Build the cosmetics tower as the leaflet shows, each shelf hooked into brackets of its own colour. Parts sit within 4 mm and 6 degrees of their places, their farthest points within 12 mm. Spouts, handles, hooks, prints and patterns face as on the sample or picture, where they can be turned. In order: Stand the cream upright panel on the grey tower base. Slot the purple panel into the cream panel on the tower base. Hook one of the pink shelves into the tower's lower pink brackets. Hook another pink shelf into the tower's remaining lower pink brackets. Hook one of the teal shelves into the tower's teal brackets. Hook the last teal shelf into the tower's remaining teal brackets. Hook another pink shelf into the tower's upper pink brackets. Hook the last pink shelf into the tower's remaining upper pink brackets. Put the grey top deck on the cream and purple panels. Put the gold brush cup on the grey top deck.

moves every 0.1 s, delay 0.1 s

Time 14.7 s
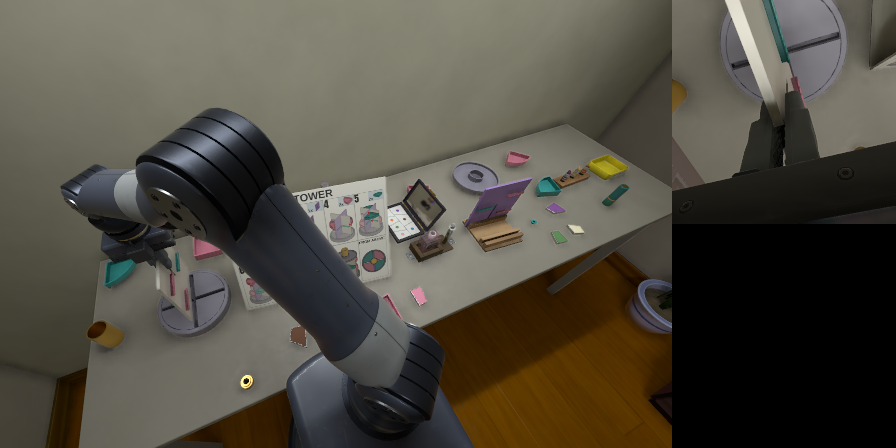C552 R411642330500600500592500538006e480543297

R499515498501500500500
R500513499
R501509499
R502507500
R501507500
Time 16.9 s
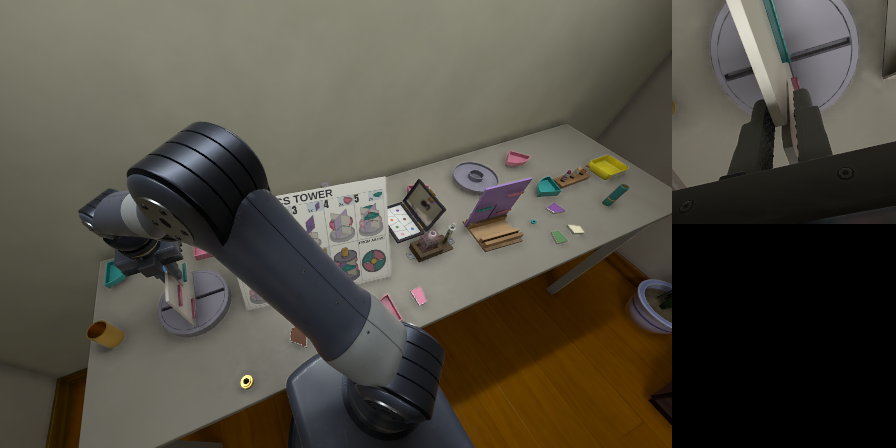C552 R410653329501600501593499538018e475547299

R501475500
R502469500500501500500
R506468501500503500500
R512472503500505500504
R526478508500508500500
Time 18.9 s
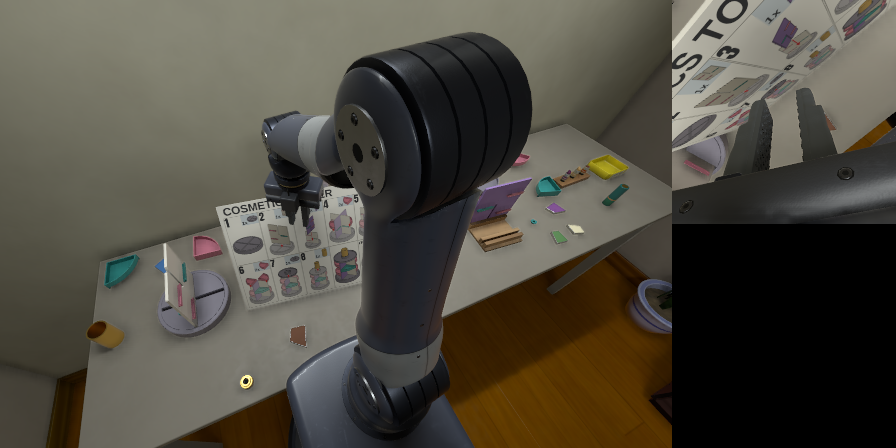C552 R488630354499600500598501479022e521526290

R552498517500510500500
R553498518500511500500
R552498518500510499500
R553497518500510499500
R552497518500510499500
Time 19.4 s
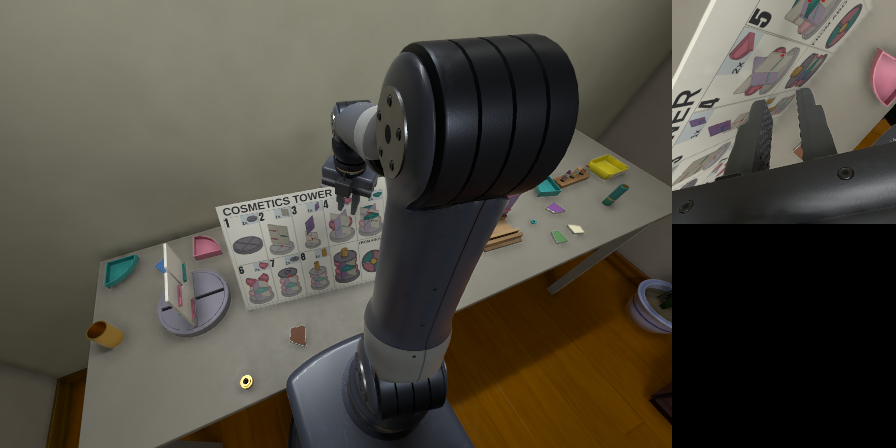C552 R516629364499600500592501460022e527526291

R552498517500511499500
R553498517500511499500
R553497518501510499500
R552497518501510499500
R553498518500511499500
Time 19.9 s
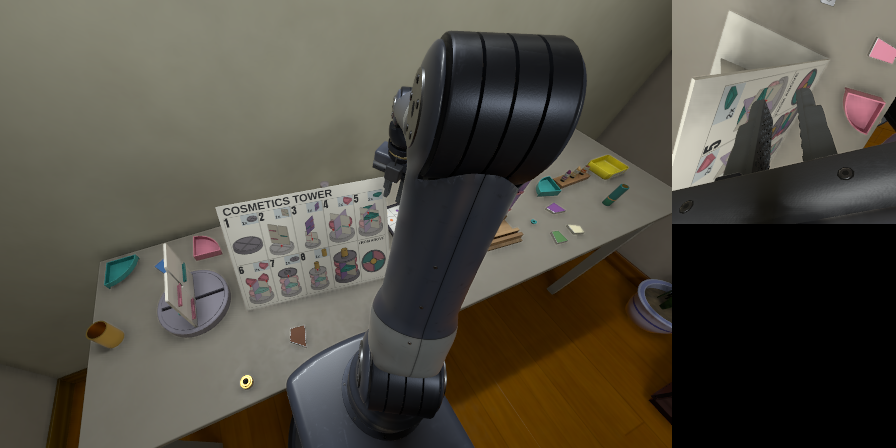C552 R544628373499600500582501443022e534528299

R552498517500510500500
R552498517500510500500
R552497517500511499500
R552497518500511499500
R551498517500510500500
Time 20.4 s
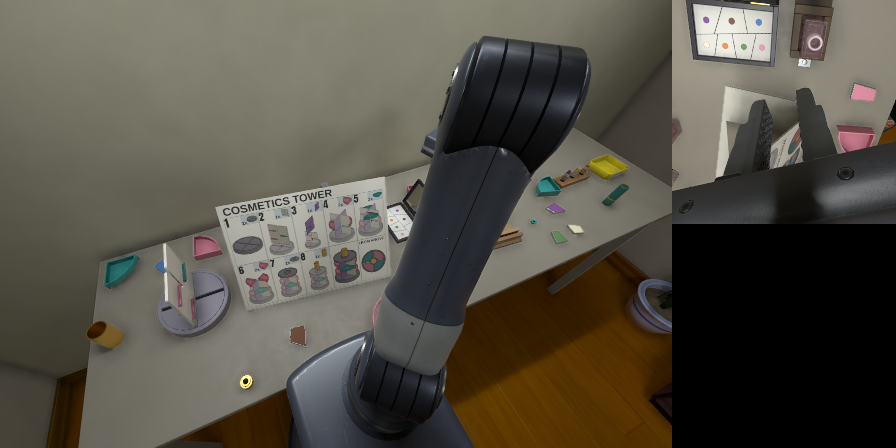C552 R575627383499600500568500426022e547535312

R552498517500510500500
R552497516500510499500
R553497516500511499500
R552499517500511499500
R551501517501511500500
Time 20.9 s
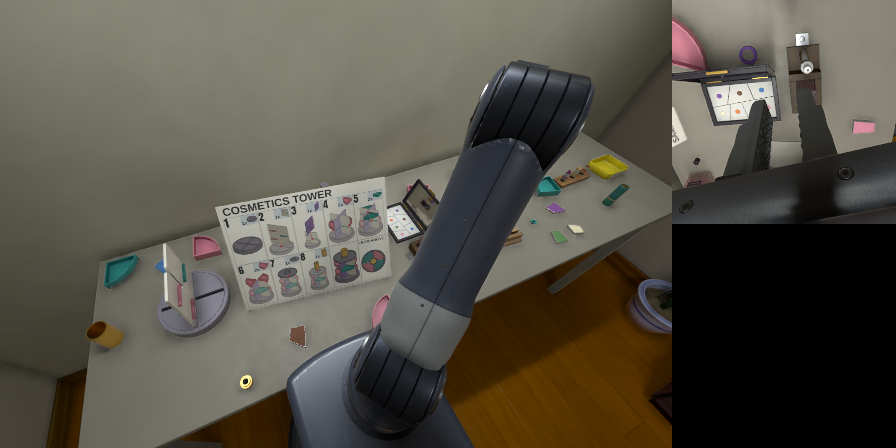C552 R604626393499600499552500414022e562547324

R547507515501511500500
R544513514500511499500
R533522511500510499500
R523527508500508500500
R512524504501506500500
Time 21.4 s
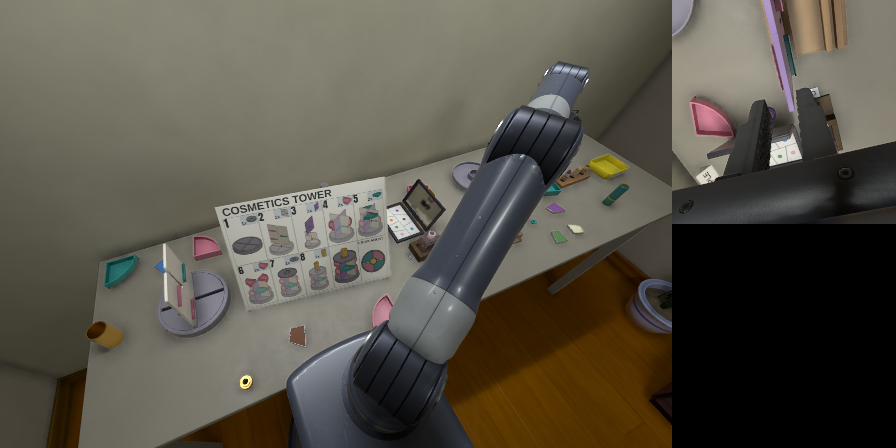C552 R625632400499600499535500406022e574562332

R504516501501503499500
R500507499
hold
R499499500500500500500
hold
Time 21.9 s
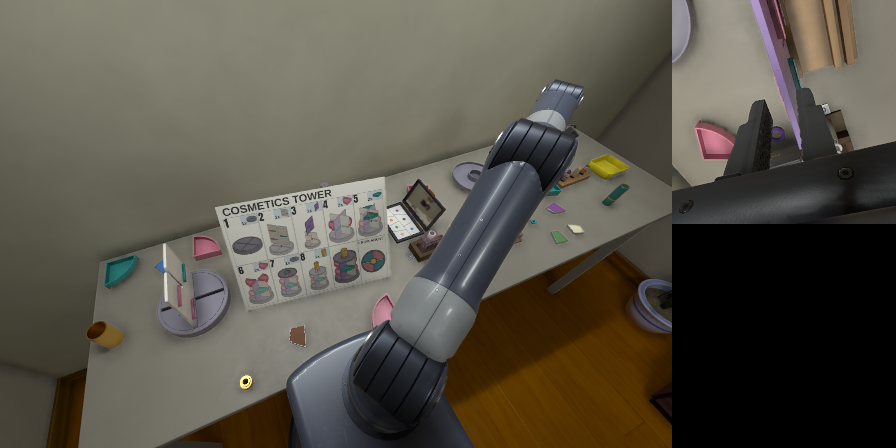C552 R628640401499600500530500405022e577567334

hold
hold
hold
R499499498
R498499498
hold
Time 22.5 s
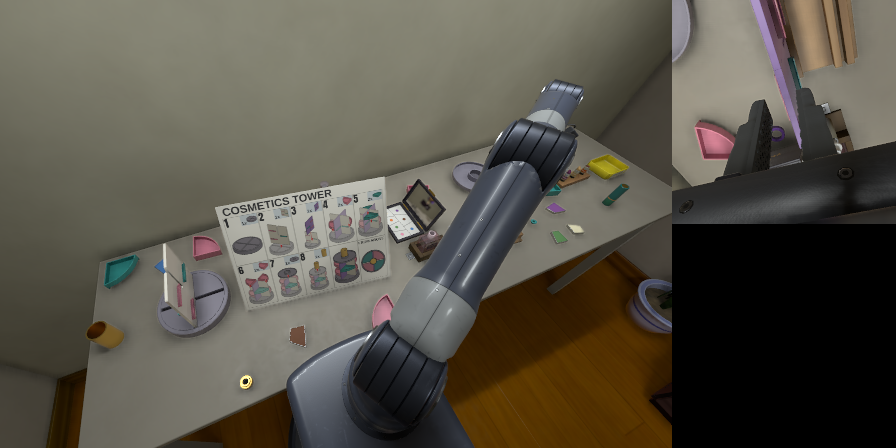C552 R628640401499600500530500405022e577567334

hold
hold
R499504499
R499509499
R499516499
R499520499
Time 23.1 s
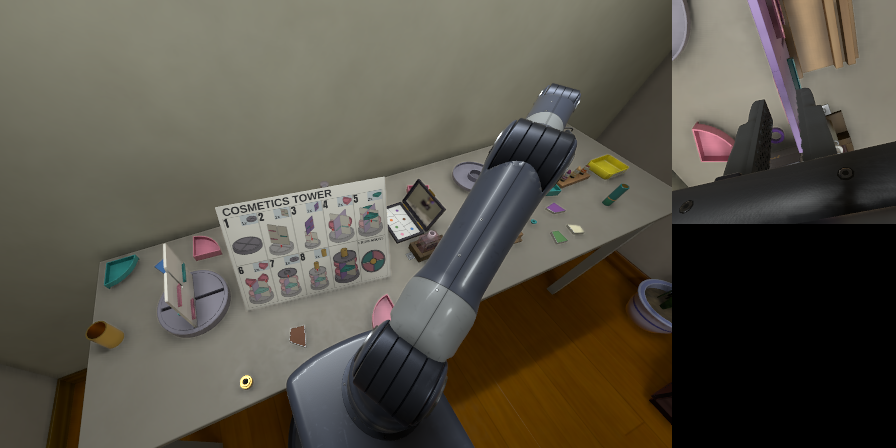C552 R628644401499600500530500405022e577568334

R499520499
R499518499
R499514499
R499509499
R500503500
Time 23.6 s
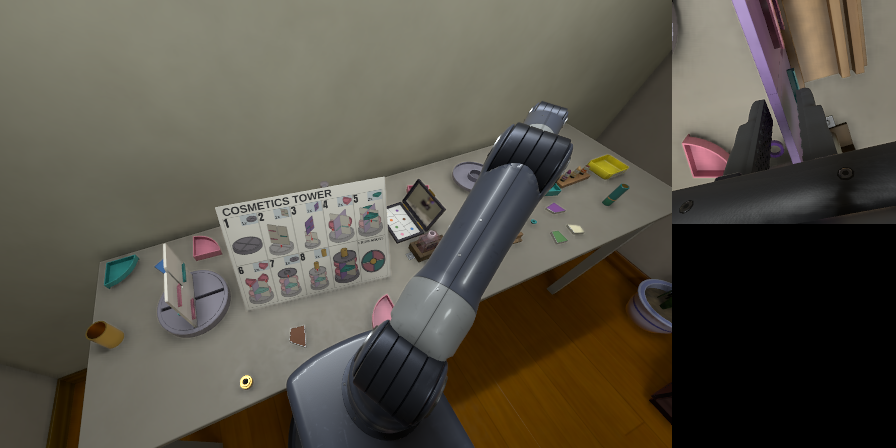C552 R627653400499600500530500405022e578570335

hold
hold
R499499499500501500478
hold
hold
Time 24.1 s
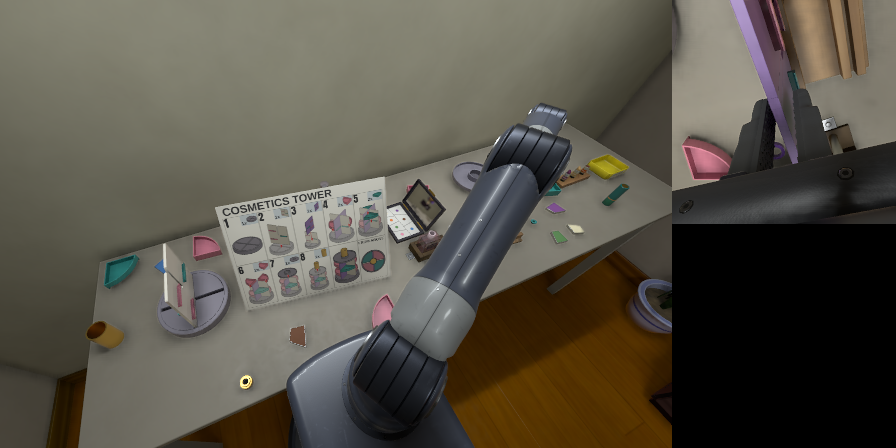C552 R627653401499600500529500404008e578570336

hold
hold
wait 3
R500491499
R499482499
R499467499
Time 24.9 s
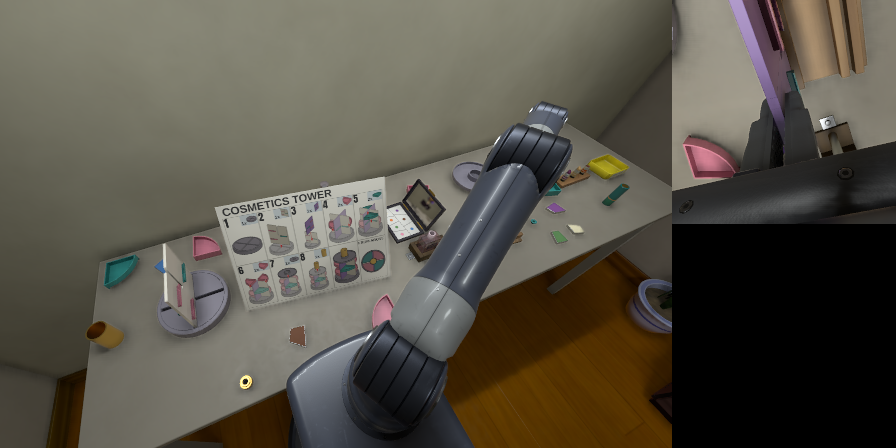C552 R627650400499600500529500404006e578569335

R499455499
R499446499
R499442498500499499500
R495441497
R490440496
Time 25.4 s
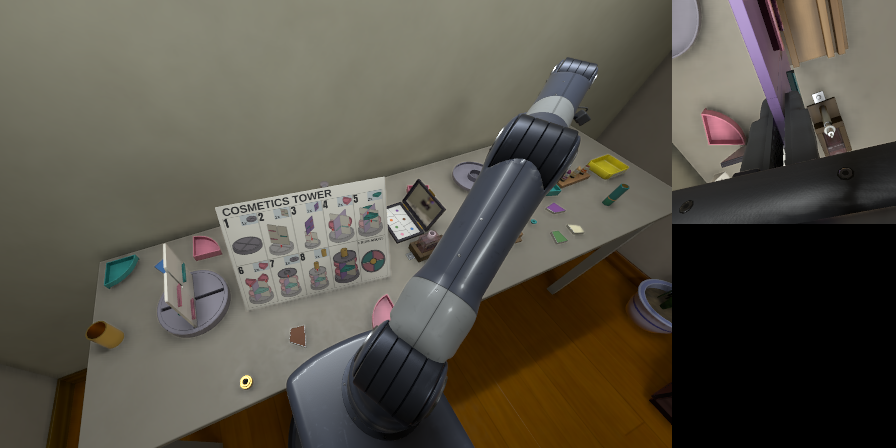C552 R627626400500600499530500405006e576565333

R479445493
R469451489501499500500
R456461485
R448473482500499500500
R445486481
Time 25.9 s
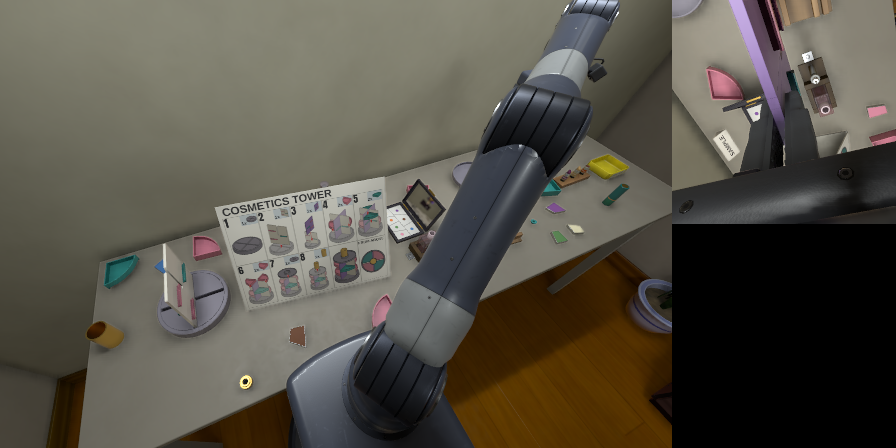C552 R611601395500600500531500405006e566551326

R444492481
R443495480
R443496481500499500500
R442497480
R443497481
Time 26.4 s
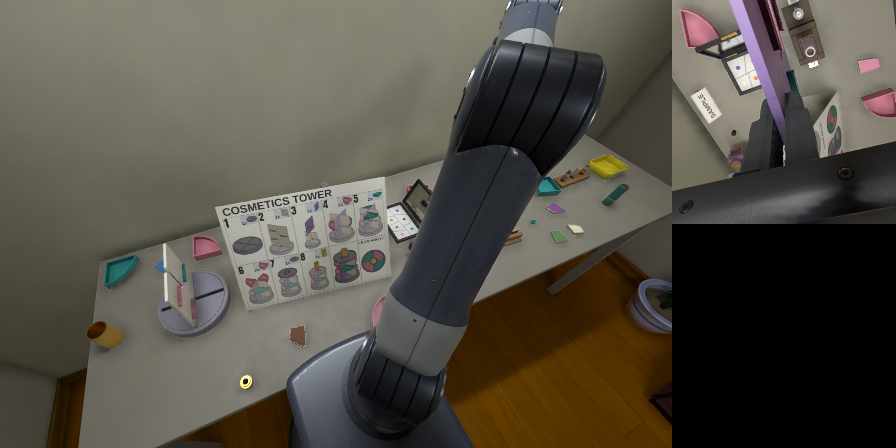C552 R578597384500600500532500405006e544532306

R444496481
R442496481
R442496480500499501500
R445496481
R443496481500499500500
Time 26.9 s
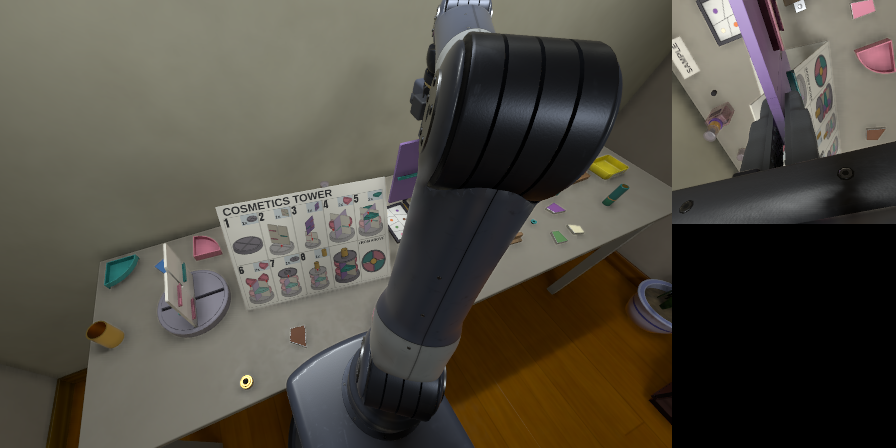C552 R547596374500600500533500406006e533526290

R444496482
R443496481
R443496481
R443496482500499501500
R442496482
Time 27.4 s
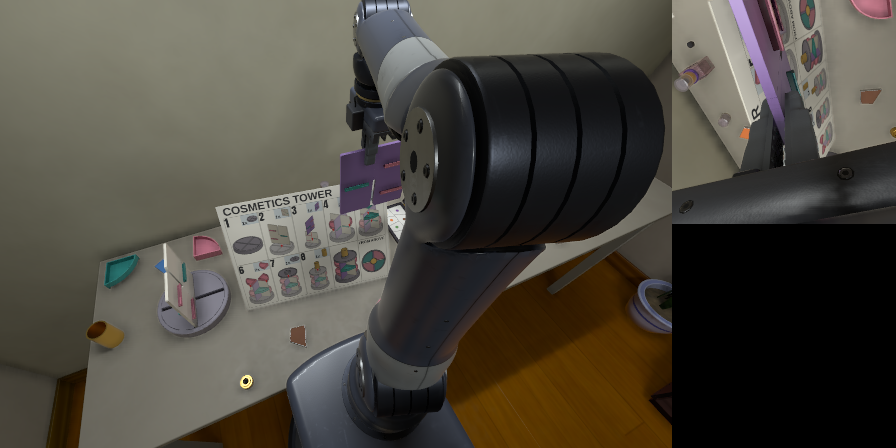C552 R519594365501600500533500406006e529525281

R443496482
R444496482
R442496481
R443496482500499501500
R444496483
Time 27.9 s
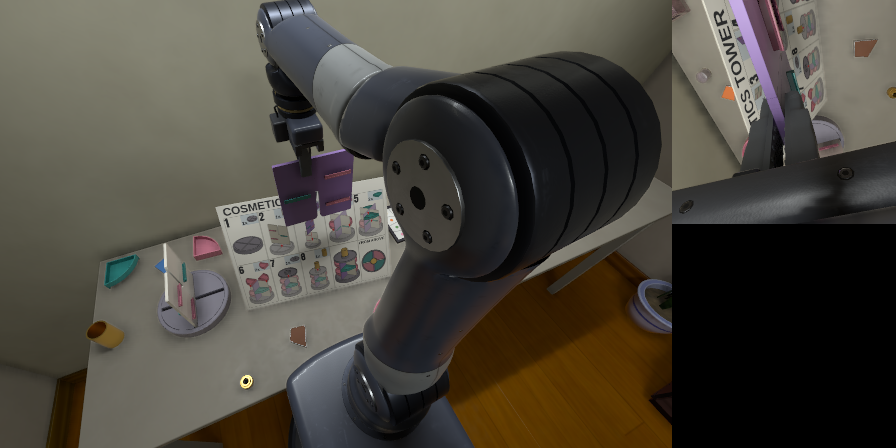C552 R485593353501600501535500406006e527524279

R443496483
R444496483499499500500
R443496482
R442496482
R442496482
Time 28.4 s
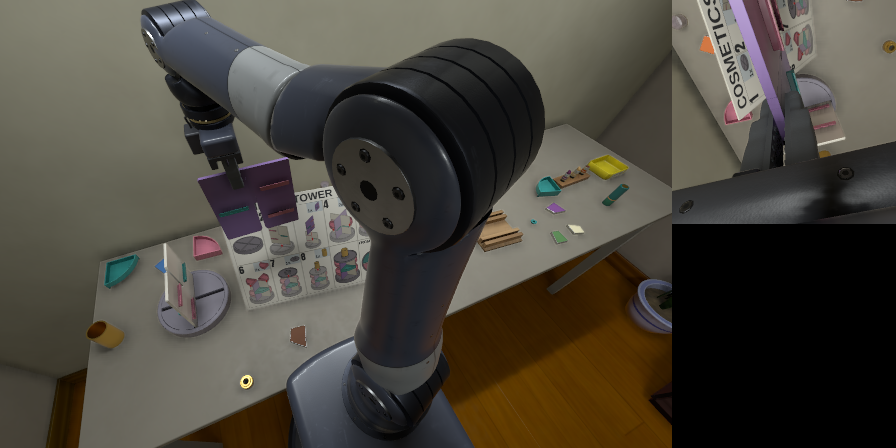C552 R454591343501600500536500407006e517526285

R443496483
R442496483500499501500
R443497483
R443498482
R445501482500499500500
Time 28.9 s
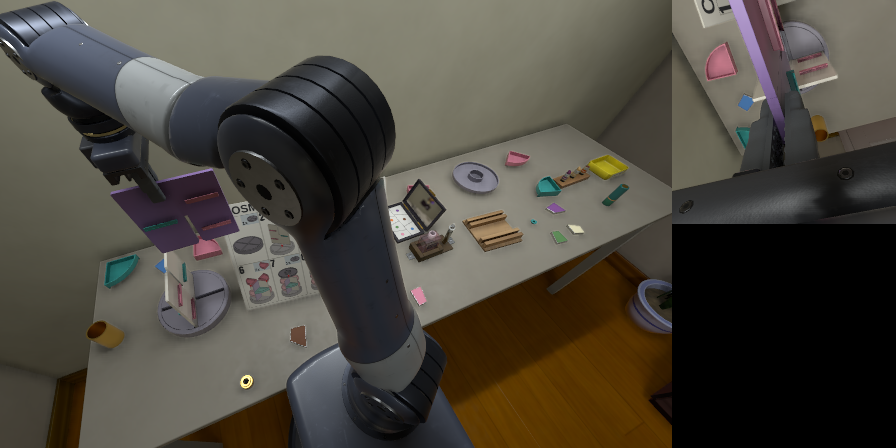C552 R423590333501600500536500407006e498532291

R449505484
R461512488
R477517493
R491517497
R498516499
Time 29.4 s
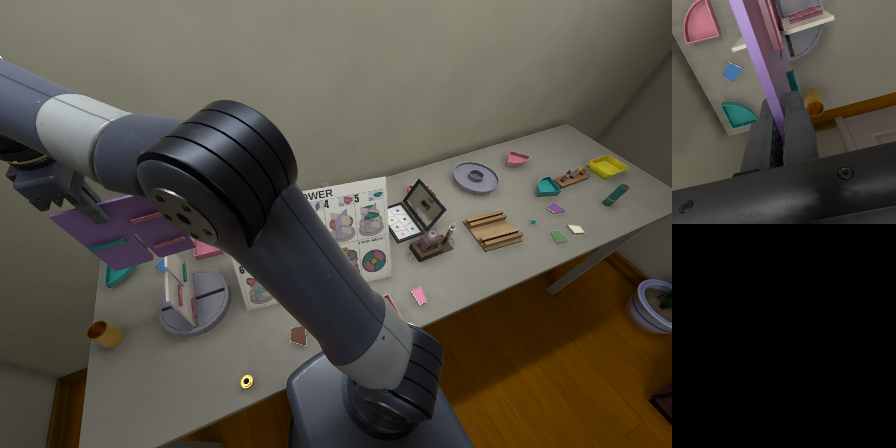C552 R405597327501600500537500407006e484540294

R502509500
hold
hold
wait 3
R502499500
R503499500
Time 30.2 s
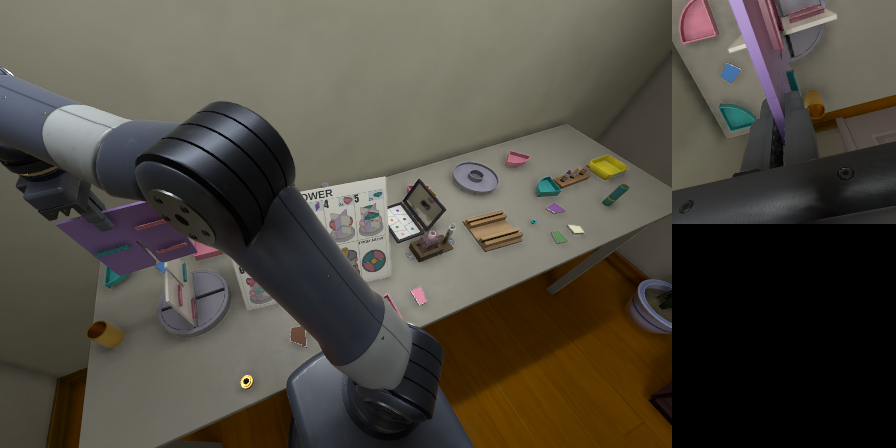C552 R405600327500600500537500407006e484540294

hold
hold
hold
R501505499
R501511499
R501514499
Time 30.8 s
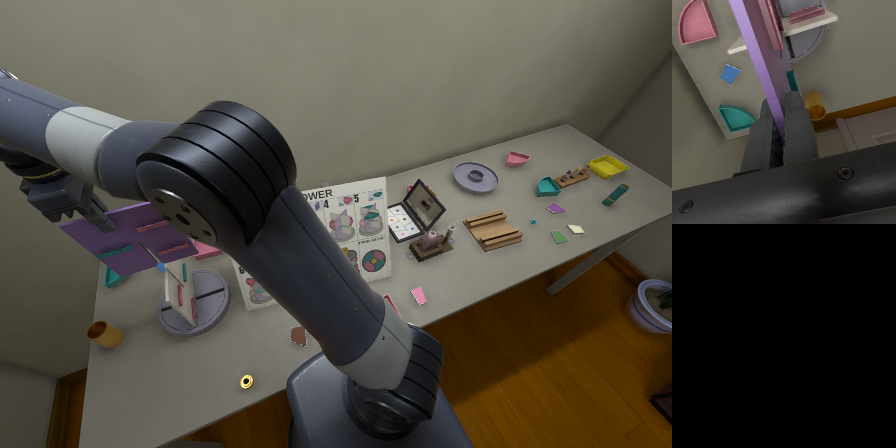C552 R405602327500600500537500407006e484540293

R501514500
R501514500
R501515500
R502522499
R501532499
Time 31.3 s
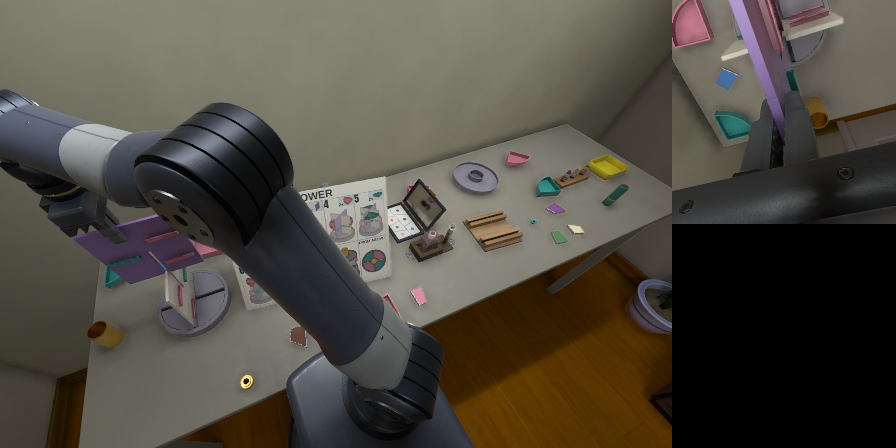C552 R405611327500600500537500407006e483540294

R501538500
R501541500
R502544500
R501543500
R501539500
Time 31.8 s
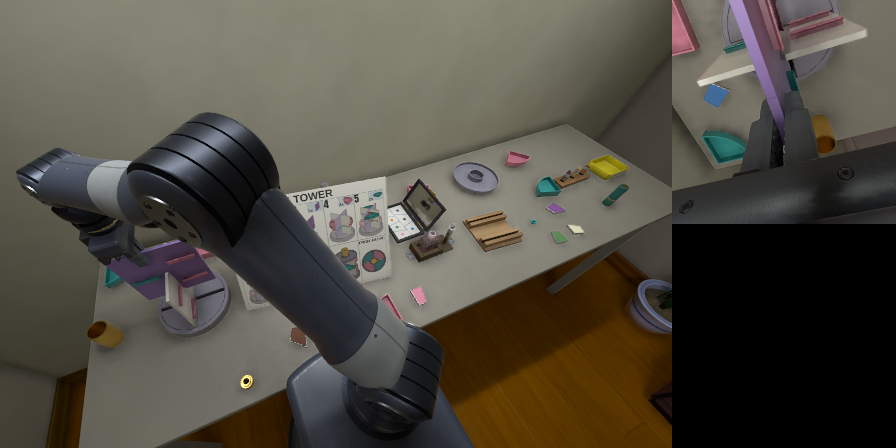C552 R405634327501600500537500407006e479543295

R501535500
R502525500
R502515500
R501508500
R501508500
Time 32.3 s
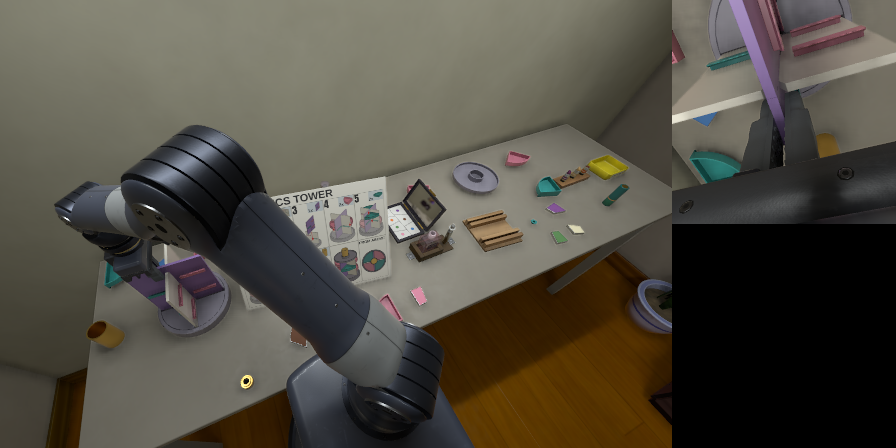C552 R405648327500600500538500407006e474548298

R501509500
R501508500
R501507500
R501506500
R501507500
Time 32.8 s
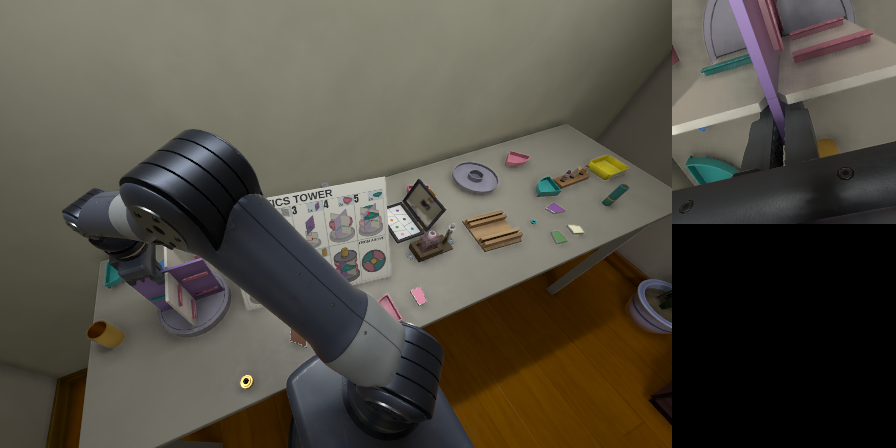C552 R405652327500600500538500407006e473549298

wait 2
R501503500
R501500500500500500512
hold
R501499500
hold
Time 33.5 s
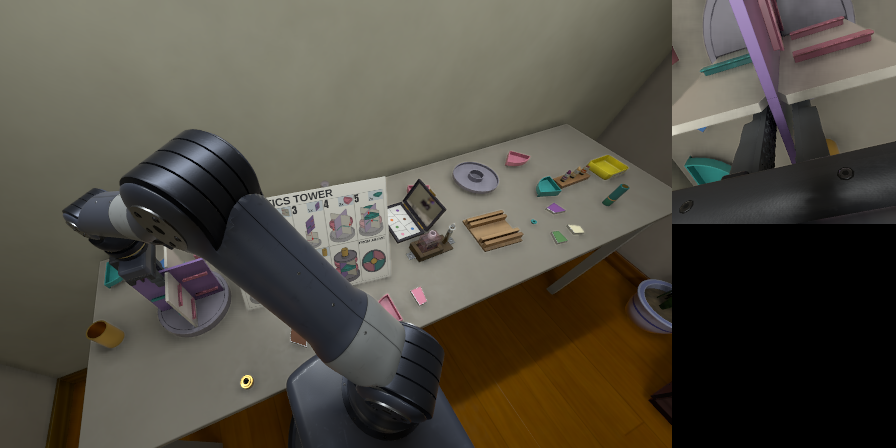C552 R405652327501600500538499407018e473549298

hold
hold
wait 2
R501498500
R501492500
R501485500
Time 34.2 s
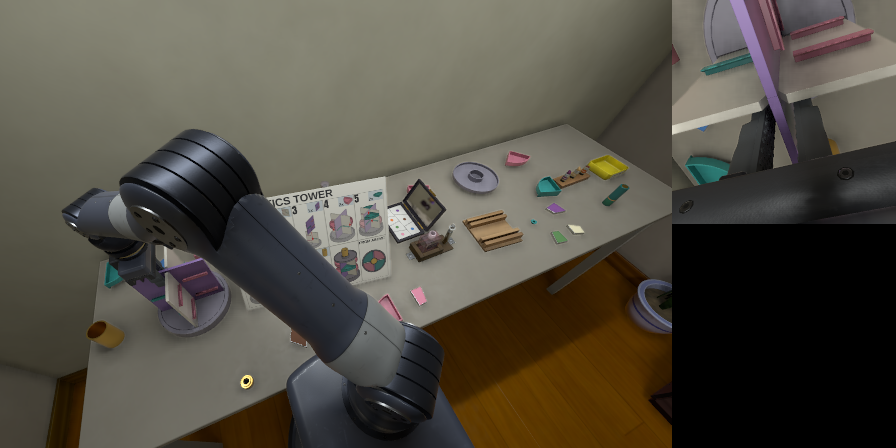C552 R406651327501600500538500407018e473549298

R502479500
R502475500500501501500
R504474502500504502500
R510477506500506503500
R520475514501507504500
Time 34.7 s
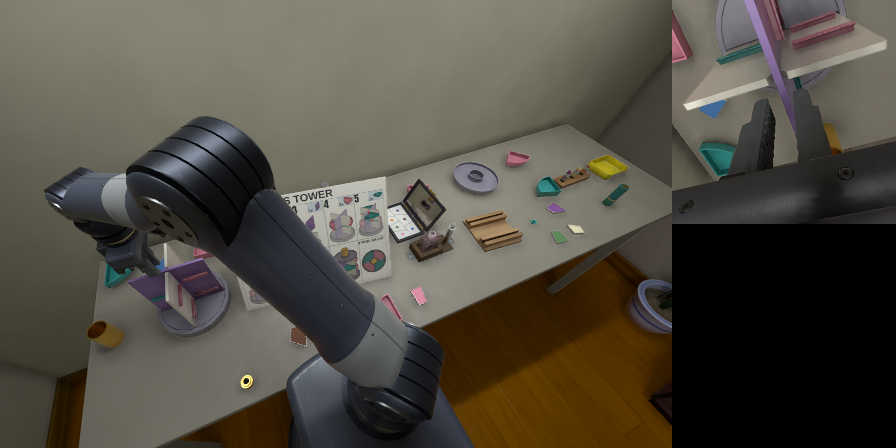C552 R407638328498600500533501406018e480543297

R530471522501507504497
R537470527500506503500
R540473529500504502500
R542477530
R543479530500501500500
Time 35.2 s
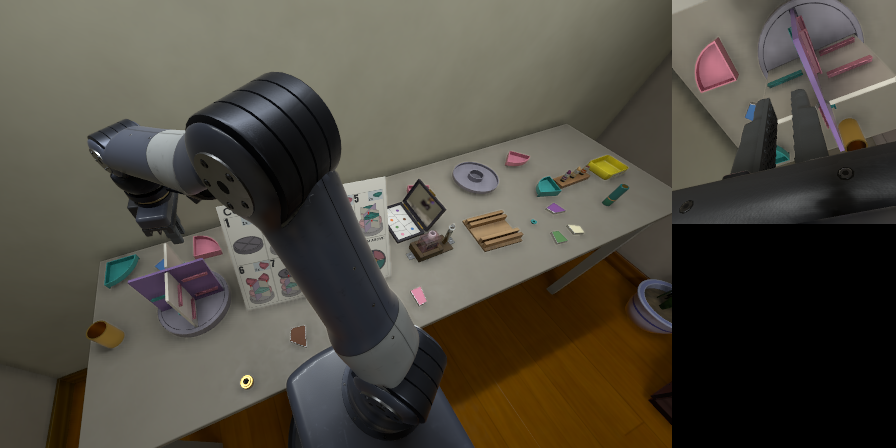C552 R423625341492600501524503403015e493536297

R544481531500501500500
R545484532500501501500
R545487532500502501500
R546490532500503501500
R545494532501503501500
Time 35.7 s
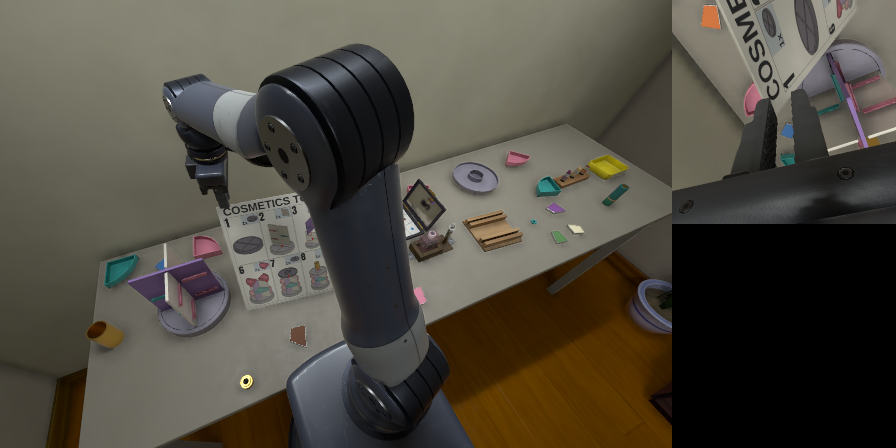C552 R449616360490600501521503402015e508531298

R546497532501503501500
R546500533500504501500
R547503533500504502500
R547505532500504502500
R547507530500505502500
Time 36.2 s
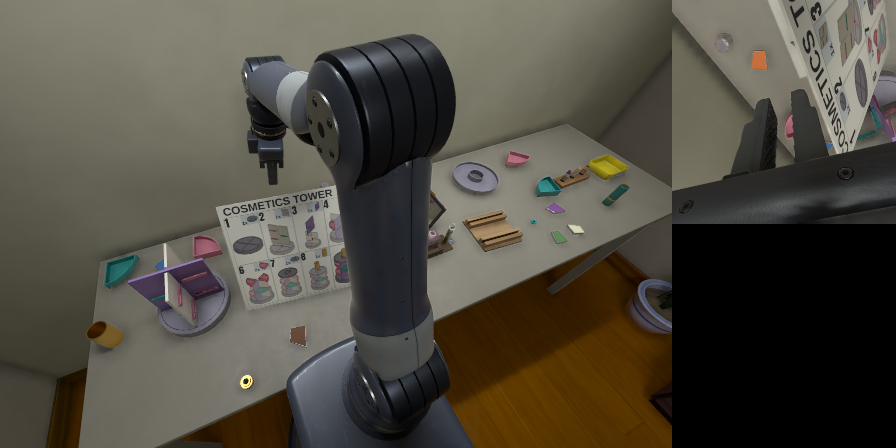C552 R474617378487599501514503401015e516531304

R545509529500505502500
R546511528500505502500
R546514526500505502500
R547515525500505503500
R547517523500505503500
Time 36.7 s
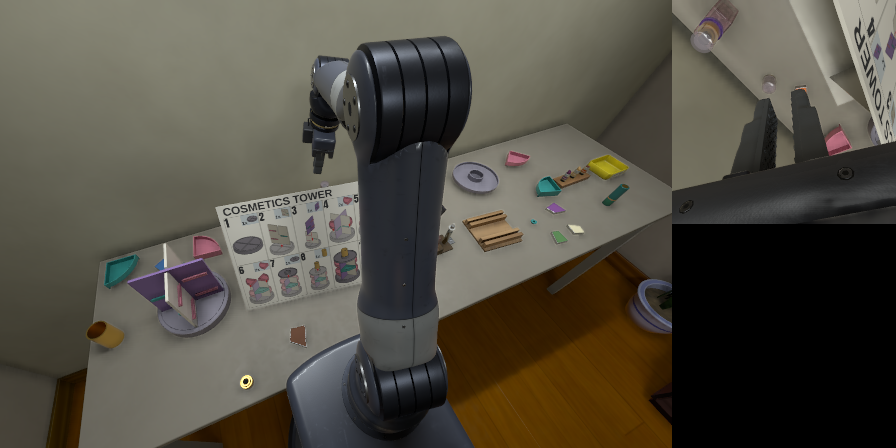C552 R496623392483598502505503400015e522533311

R547520522500505503500
R546522521500505502500
R546523521500504502500
R547524519500504501500
R546523518500503501500
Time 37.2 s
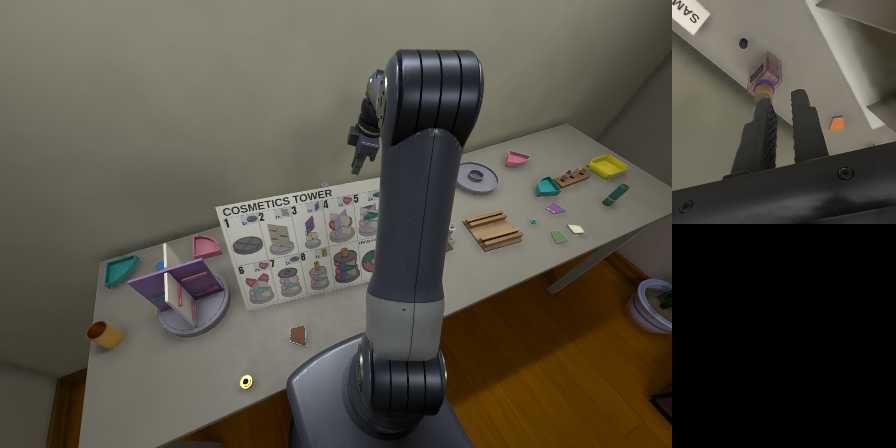C552 R524636405478597503496502400015e533541326

R544523516500502501500
R537521513
R527516509
R516510505
R508504502
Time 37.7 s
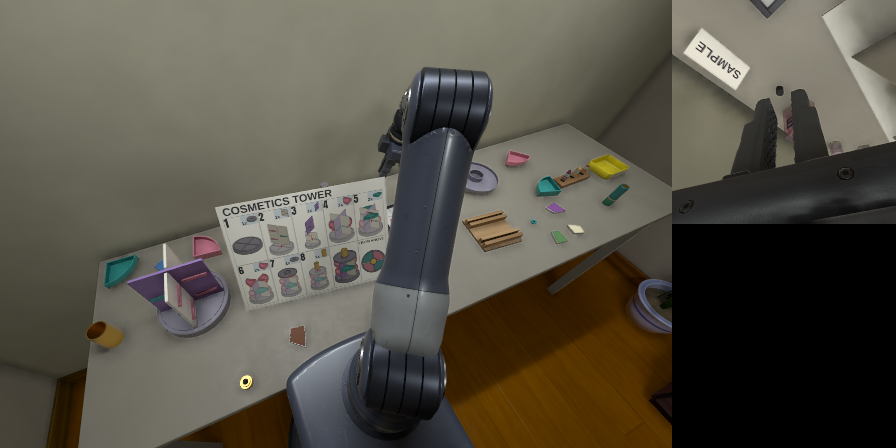C552 R541646411476597503494501400015e542549335

hold
hold
hold
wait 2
R498499499
hold
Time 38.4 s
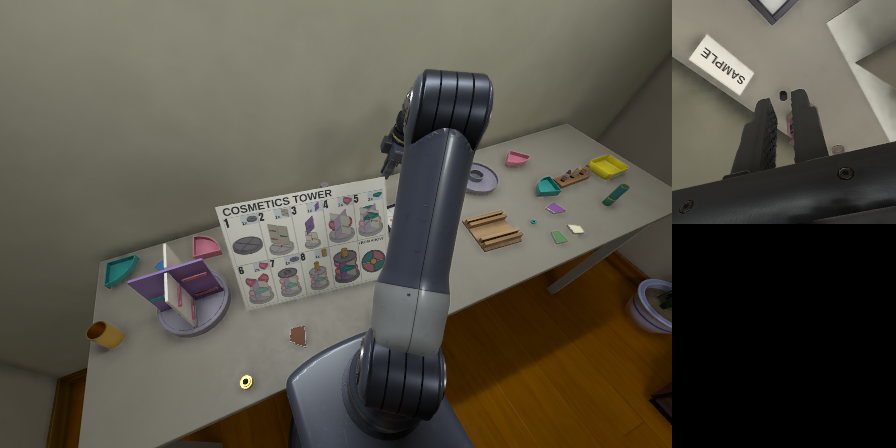C552 R542646411477597503494502400015e542550335

hold
hold
B500498500
B500492500
B500484500
B500475500
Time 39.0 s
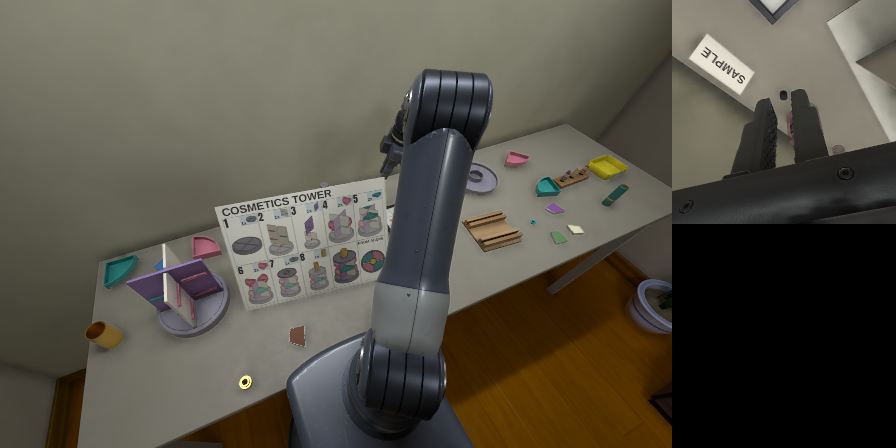C552 R542646411477597503494502400015e543550335

B500466499
B500459499
R501500499 B499451500
B499446500
B499440499
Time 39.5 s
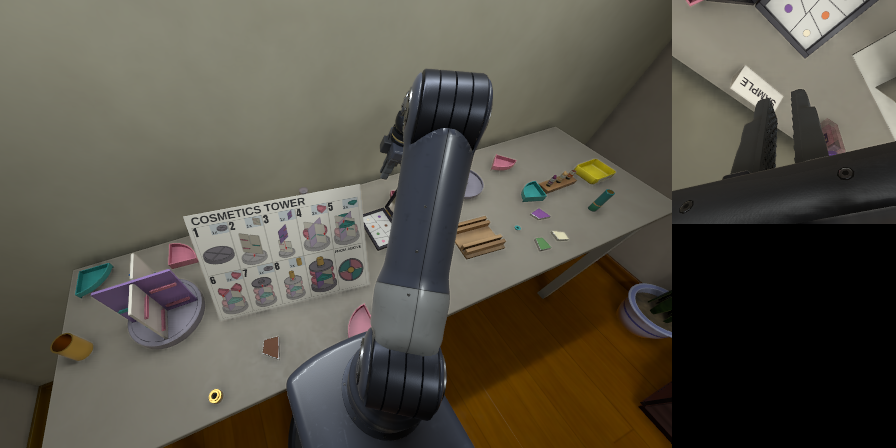C552 R542646411477597503494502400015e545549336

B500437499
B500432499
B500430499
B499430499
B499430499
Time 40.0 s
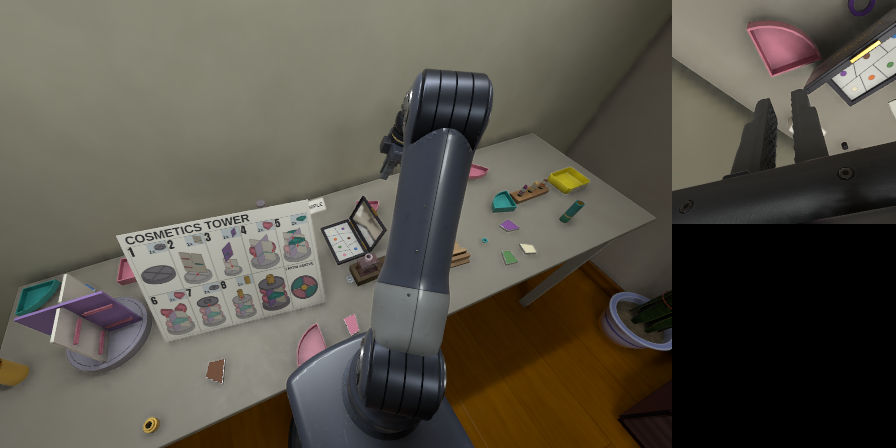C552 R542646411477597503494502400015e542550335

B499431499
B500433499
B500436500
B500441500
B499446499
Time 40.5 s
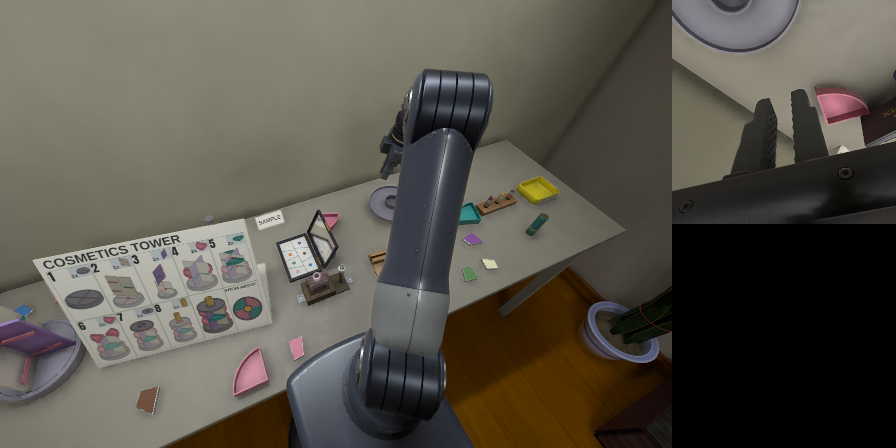C552 R541646411477597503494502400015e541550335

B499451499
B500458499
B500467500
B500475500
B500483500
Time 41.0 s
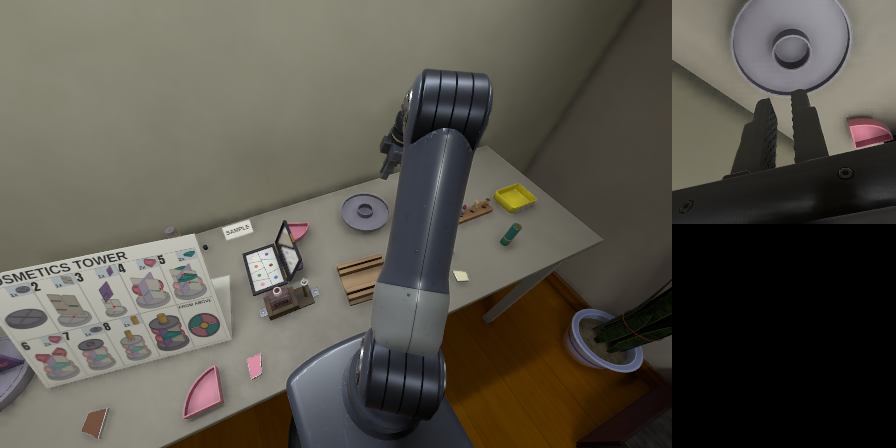C552 R541647411476597503494501400015e542550335

B500492500
hold
hold
hold
hold
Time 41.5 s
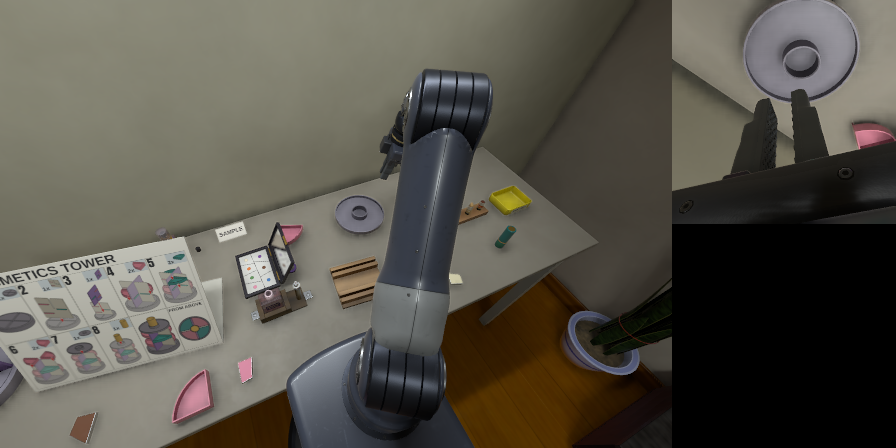C552 R542646411477597503494502400015e542550335

R504503502
R509508505500501500500
R518515510500502501500
R526522515500502501500
R533529519500502502500
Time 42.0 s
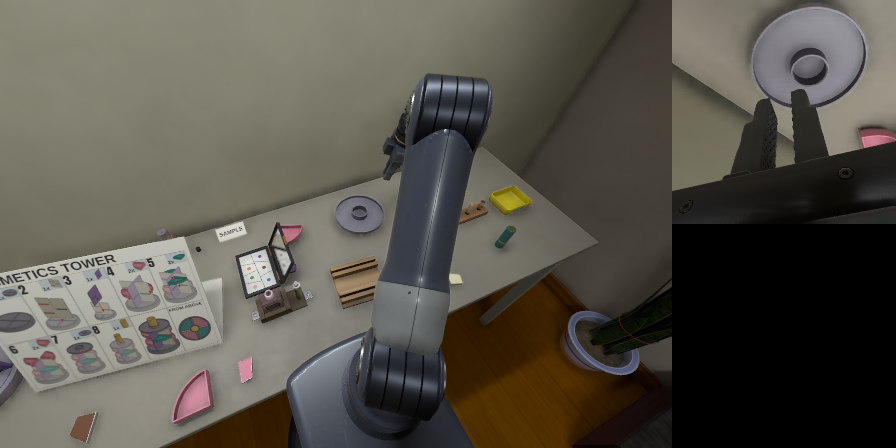C552 R546650414476597503493501400015e544553338

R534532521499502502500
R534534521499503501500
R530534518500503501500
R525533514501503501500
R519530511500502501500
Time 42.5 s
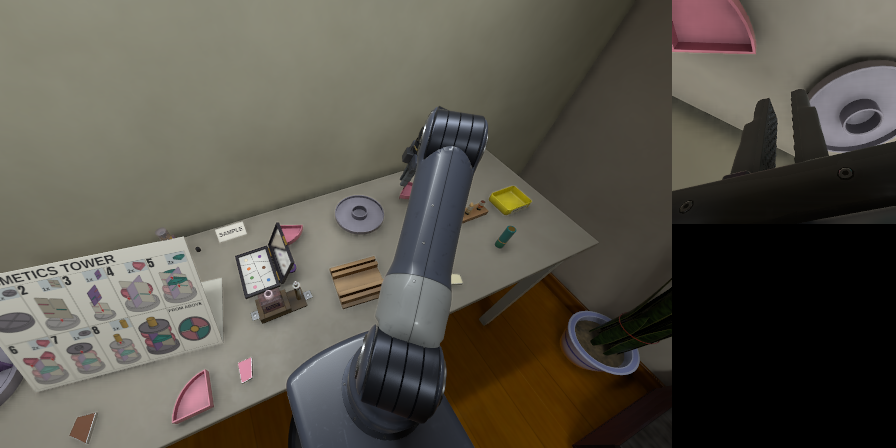C552 R564670425473596503488499401015e557577351

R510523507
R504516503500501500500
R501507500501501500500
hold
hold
